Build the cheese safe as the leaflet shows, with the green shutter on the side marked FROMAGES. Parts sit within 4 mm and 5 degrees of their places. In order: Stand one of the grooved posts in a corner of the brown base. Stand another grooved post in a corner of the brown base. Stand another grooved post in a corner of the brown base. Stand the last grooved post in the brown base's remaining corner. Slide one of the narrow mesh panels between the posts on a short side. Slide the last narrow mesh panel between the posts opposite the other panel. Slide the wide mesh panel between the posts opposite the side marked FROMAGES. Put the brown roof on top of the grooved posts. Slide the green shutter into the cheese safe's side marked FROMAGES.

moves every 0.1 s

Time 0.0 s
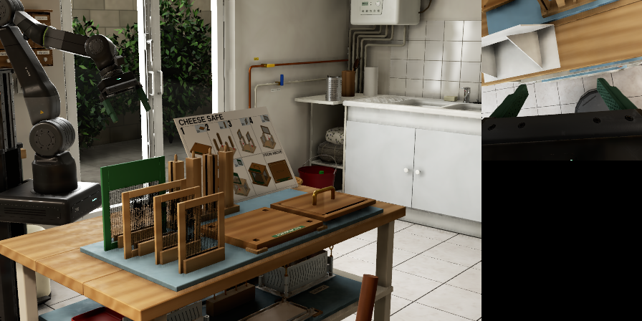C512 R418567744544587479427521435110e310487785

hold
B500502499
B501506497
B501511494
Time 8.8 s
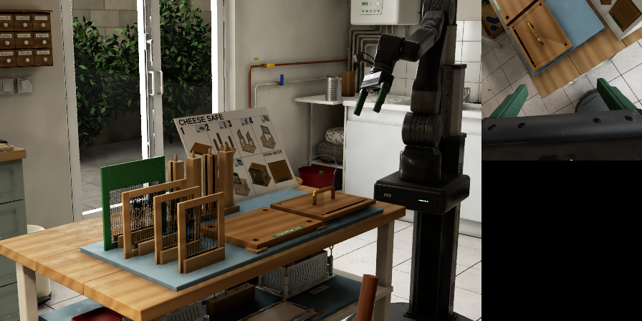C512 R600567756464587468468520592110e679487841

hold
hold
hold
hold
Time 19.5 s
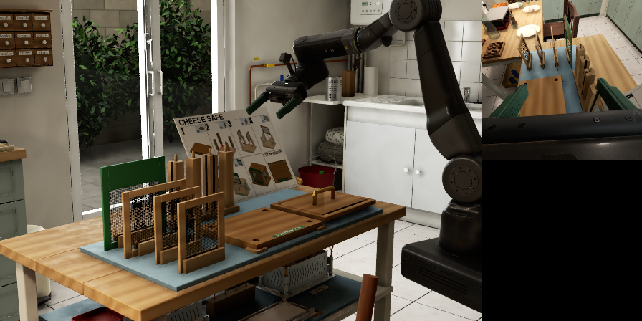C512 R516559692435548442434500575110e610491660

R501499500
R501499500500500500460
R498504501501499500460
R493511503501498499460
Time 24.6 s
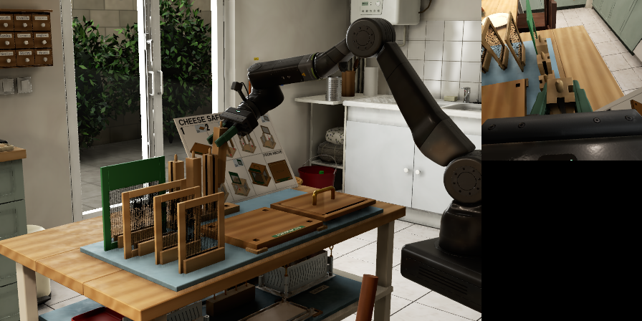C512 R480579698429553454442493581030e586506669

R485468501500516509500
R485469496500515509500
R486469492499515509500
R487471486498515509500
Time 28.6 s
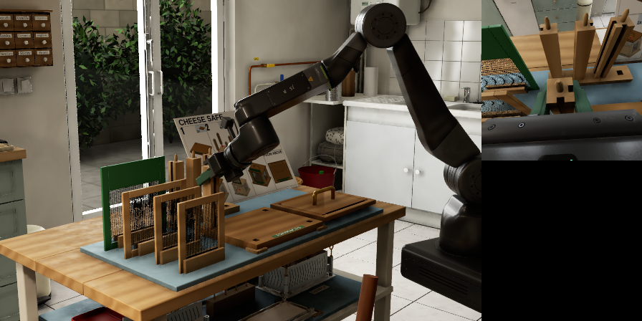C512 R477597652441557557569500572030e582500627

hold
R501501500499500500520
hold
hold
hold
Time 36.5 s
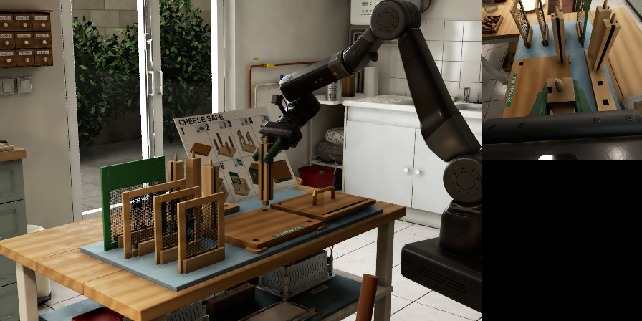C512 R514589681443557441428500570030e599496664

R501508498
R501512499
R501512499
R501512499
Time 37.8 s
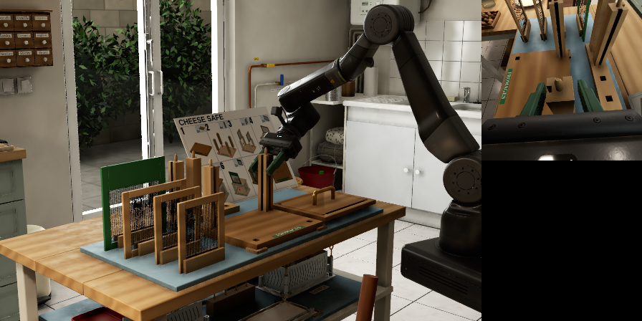C512 R514597681443557441428500569050e596499666

hold
R503496501
R506490504
R509484507
R510481509
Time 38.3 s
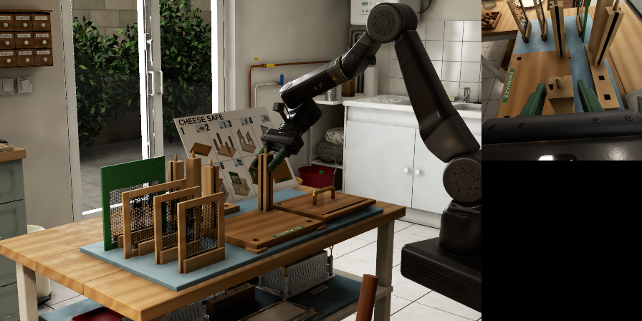C512 R516594683443557441428500570050e598497666

R507478506500499500500
R502475500499499500500
R492474492498499500500
R481477486497499499500
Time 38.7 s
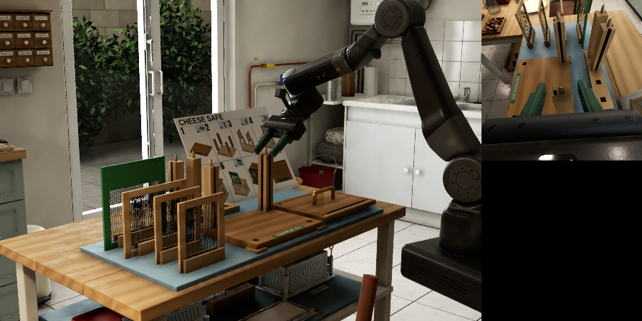C512 R516584683444556440427501569050e601495663

R470485487498499498500
R460495493500499499500
R453504499502499500500
R450509503502500501500
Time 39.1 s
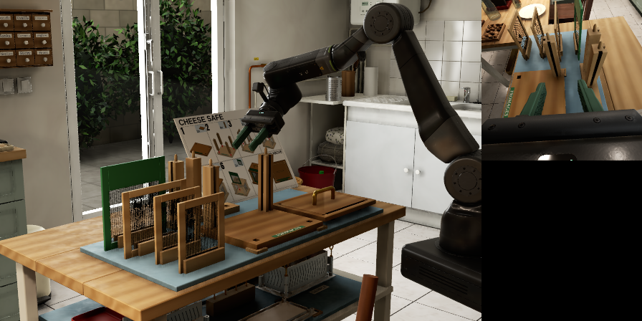C512 R499581680446557439426503567050e593499663

R451511504502501502500
R454512504
R461510503501501501500
R471507502501502501500
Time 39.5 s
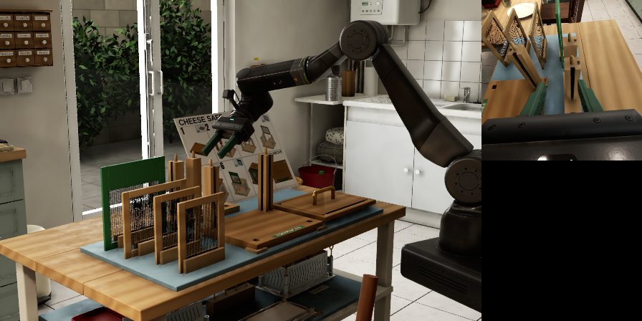C512 R479586682445558440427501568050e579510666

R483503501
R494500500
hold
hold
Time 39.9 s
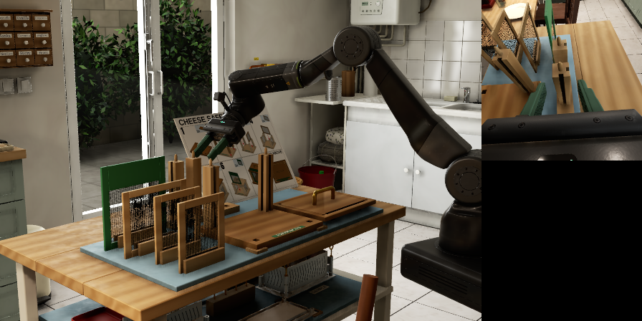C512 R474587682444558441428500569050e576512667

hold
hold
R495506493
R488513486499500501500
R484517482
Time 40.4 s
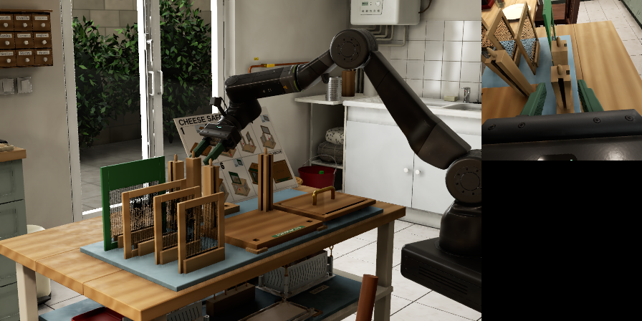C512 R471591679443557441428500569050e574514666

R485516482
R487514484
R489511486
R494506492
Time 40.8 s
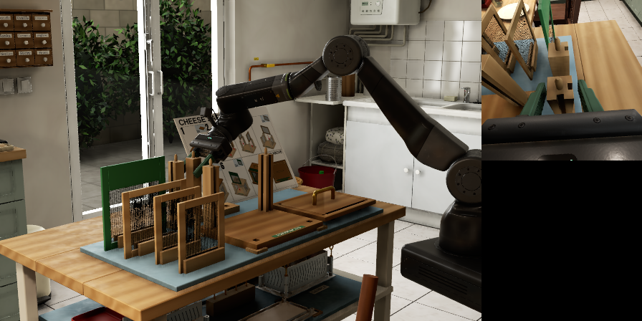C512 R465597672443557440428500569050e569518664

hold
hold
R502499499500500500460
R501499499500500500460
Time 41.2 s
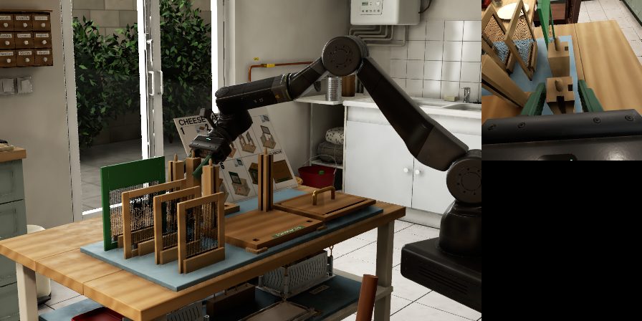C512 R465598672443557441428500569050e569518664

R501499499500500500460
hold
R502499500500500500461
hold
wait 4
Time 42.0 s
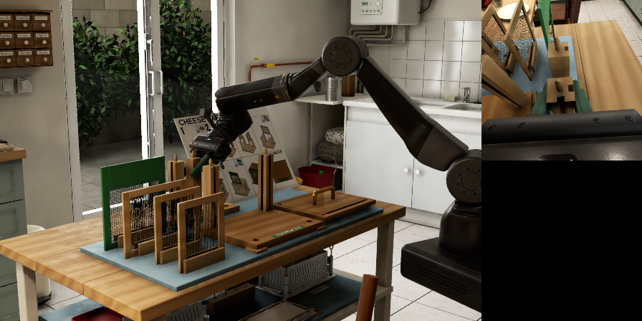C512 R465598672443557440428500569030e569518664

R501487500
R503476498
R510473492
R519477485500499499500
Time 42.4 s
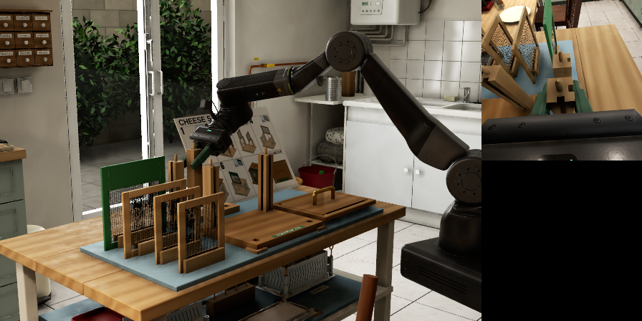C512 R466590671443557441428500569030e572514662

R530479477
R539481470500499499500
R543484464500500499500
R541487462501501499500
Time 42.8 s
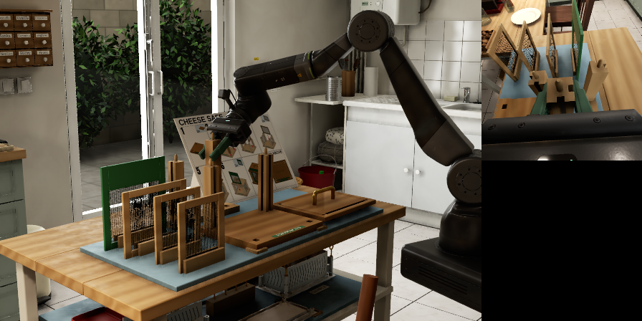C512 R481583659444558440427501569030e585501654

R538491459501502500500
R535495456
R531499453500501501500
R528502451
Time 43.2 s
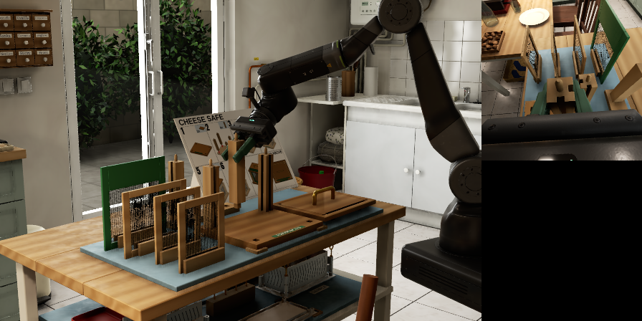C512 R495581640442558442429500571030e599491643

R525505450
R522507451500499501500
R517511460499498501500
R513513472
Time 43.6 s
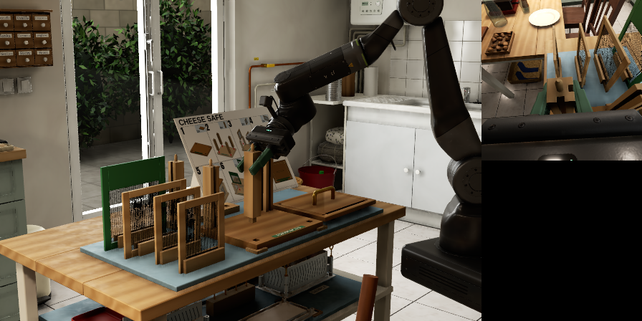C512 R504584620442557442429499570030e606487635

R507513487
R503511497500499500500
R501507500
hold
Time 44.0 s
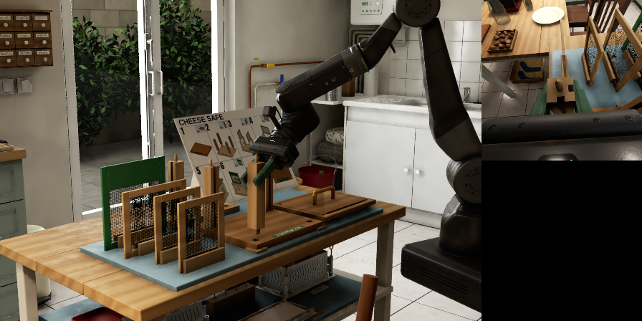C512 R506589616443557441428500569030e603488635

hold
hold
R502504500
R502509500
R501512500
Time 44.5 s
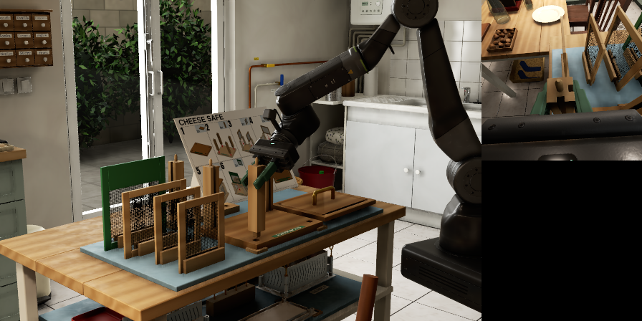C512 R506592616443557441428500569030e602489635

R501511501
R501511501
R501511500
R501507500
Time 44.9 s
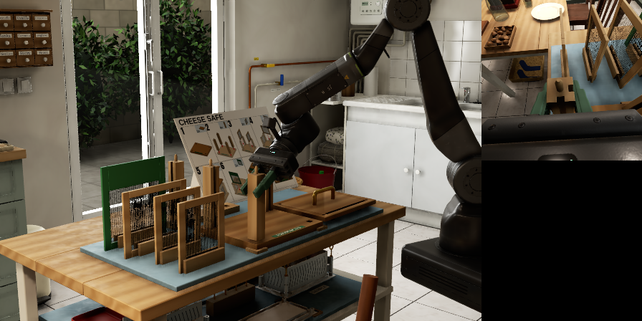C512 R506597616443557441428500569030e598490636

hold
hold
R501501500500500500520
hold
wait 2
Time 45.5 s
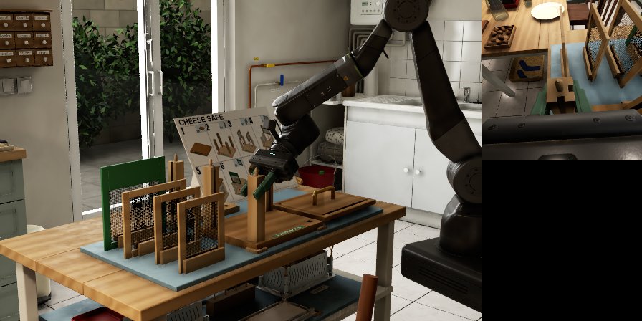C512 R506597616443557441428500569030e598491636

hold
hold
R502498501
R505492504
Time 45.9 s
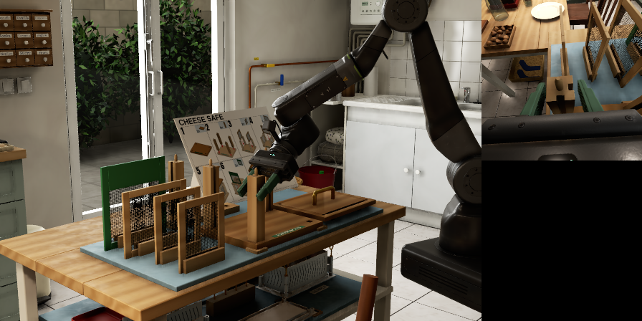C512 R506597616443557441428500569050e597491636

R508487507
R510482509
R511480511
R513476515500499499500
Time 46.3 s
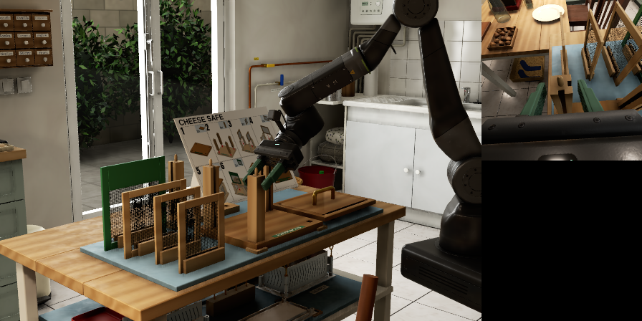C512 R509591620443557441428500569050e604488636

R513474520500498498500
R503479527500498498500
R490487533500499498500
R477494537501500498500
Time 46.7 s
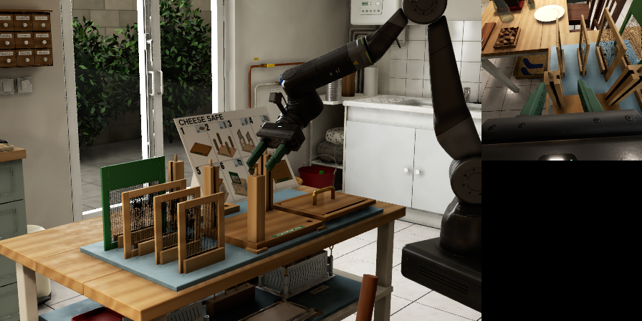C512 R511583629446558439426502568050e608487639

R469498539501501499500
R465501538
R464502537500502500500
R463503536
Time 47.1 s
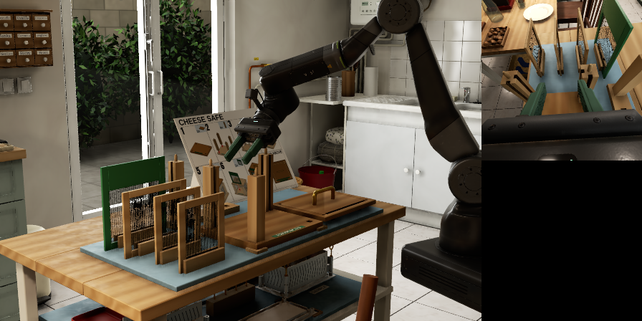C512 R498582646446560440427502568050e596493647

R462503535500501501500
R462505533500500502500
R461505532500500502500
R461506529500501502500
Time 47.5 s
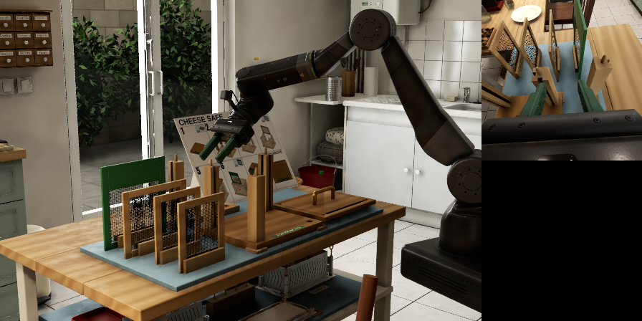C512 R478585662445559440427502569050e582503656

R462507525500501502500
R470505519500500502500
R479503513500500502500
R491501506
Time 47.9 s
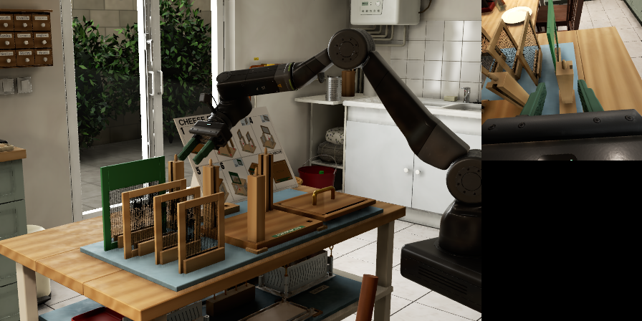C512 R465587671444558440427500569050e571514662

R498499501500501501500
hold
hold
R495506491
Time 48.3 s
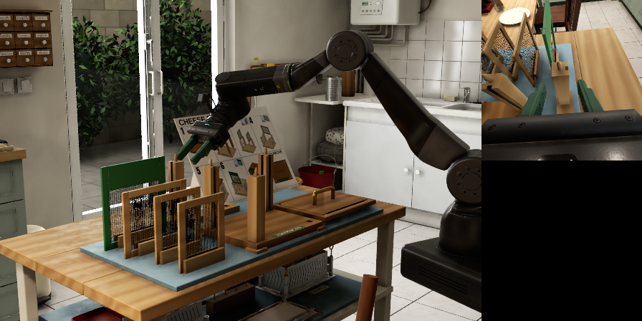C512 R464587672443557441428500569050e571515662

R488512484
R484516480
R484515482
R486514484
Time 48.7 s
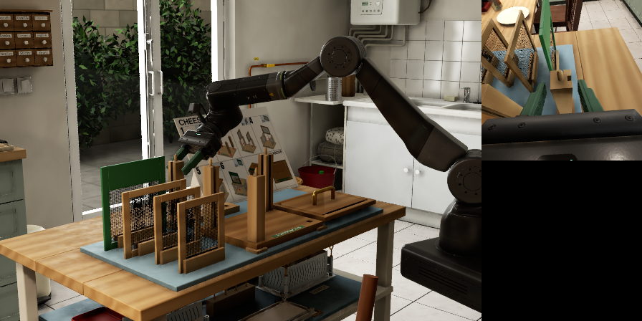C512 R457594664443557441428500569050e566519659

R489511486
R494506491
hold
hold
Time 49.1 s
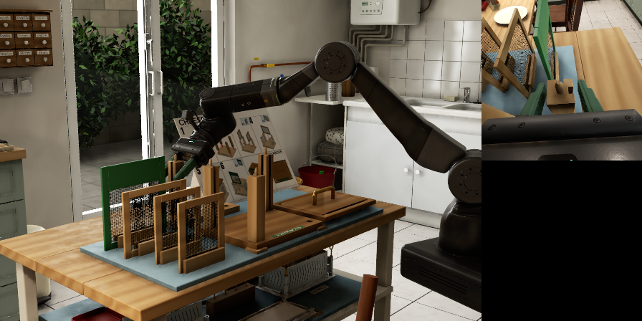C512 R454597661443557441428500569050e563521658

R502499500500500500460
R502499500500500500460
R502499500500500501460
R501499500500500501460
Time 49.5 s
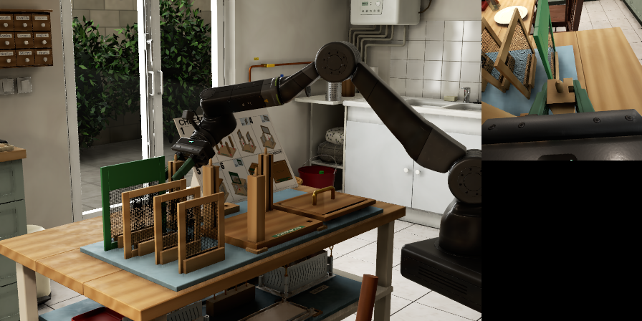C512 R454597661443557441428500569030e563521658

R501499500500500500490
R501499499500500500490
R502499499500500500490
hold
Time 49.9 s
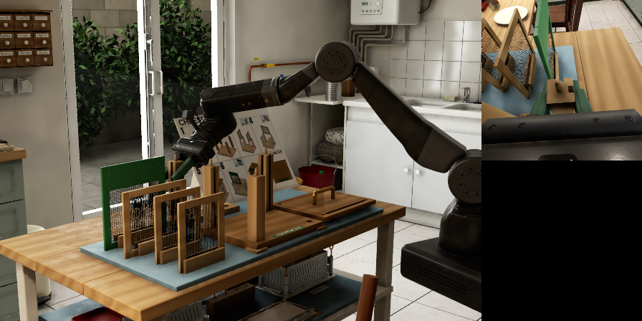C512 R454597661443557441428500569030e563521658

hold
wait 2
R501487500
R503477500
R511475501500500500500
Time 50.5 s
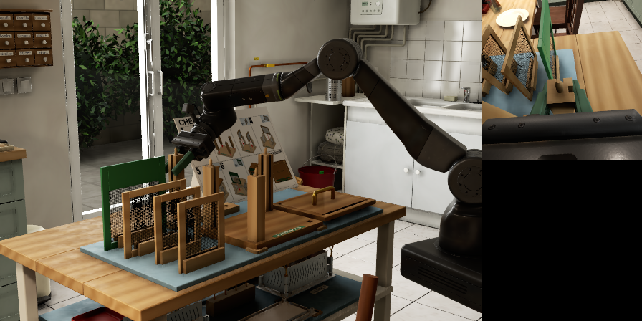C512 R455592661443557441428500569030e565519657

R522481501500499499500
R536484502500499498500
R547487502500498498500
R553489501
